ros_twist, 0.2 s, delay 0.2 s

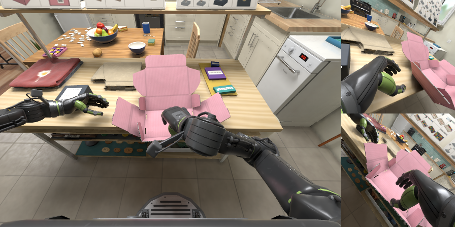R 356 5 907, 20 9 -98, 90 39 22, 44, tips 15 17 124, 21 76 125, 4 76 126, -12 77 122, -27 79 109. L 480 299 883, -8 -87 -48, -99 11 -3, 41, tips 15 -19 125, 21 -75 125, 4 -75 126, -12 -76 122, -27 -77 109. Base. Head 0 50. Camera 99 2 1300, 64 0 -77, 0 -100 0

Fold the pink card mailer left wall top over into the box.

right_twist: {linear: {x: -0.002, y: -0.001, z: 0.001}, angular: {x: 0.00, y: 0.00, z: 0.00}}
right_gripper: {position: 0.045}
right_thumb: {thumb_x: 0.000, thumb_y: 0.000, thumb_z: 0.000}
right_index: {index_x: 0.000, index_y: 0.000, index_z: 0.000}
right_middle: {middle_x: 0.000, middle_y: 0.000, middle_z: 0.000}
right_ring: {ring_x: 0.000, ring_y: 0.000, ring_z: 0.000}
right_little: {little_x: 0.000, little_y: 0.000, little_z: 0.000}
left_twist: {linear: {x: 0.000, y: 0.000, z: 0.000}, angular: {x: 0.00, y: 0.00, z: 0.00}}
left_gripper: {position: 0.042}
left_thumb: {thumb_x: 0.000, thumb_y: 0.000, thumb_z: 0.000}
left_index: {index_x: 0.000, index_y: 0.000, index_z: 0.000}
left_middle: {middle_x: 0.000, middle_y: 0.000, middle_z: 0.000}
left_ring: {ring_x: 0.000, ring_y: 0.000, ring_z: 0.000}
left_little: {little_x: 0.000, little_y: 0.000, little_z: 0.000}
cmd_vel: {linear: {x: 0.000, y: 0.000}, angular: {z: 0.00}}
head: {pan: 0.00, tilt: 0.00}
